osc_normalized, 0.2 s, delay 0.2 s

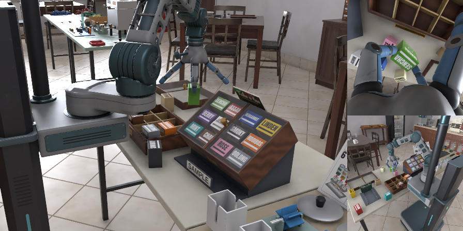R 503 146 175, 0 0 -100, 43 90 0, 59, tips 0 -39 157, 126 0 136, 0 39 157, -126 0 136. Base. Camera -165 -1065 594, 40 84 -37, 90 -43 1

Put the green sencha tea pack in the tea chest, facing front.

[-0.225, 0.245, -0.031, 0.005, 0.005, 0.238, 0.45, 0.000, 0.000, 0.000, 0.000, 0.000, 0.000, 0.000, 0.000, 0.000, 0.000, 0.000, 0.000, 0.000, 0.000, 0.000]
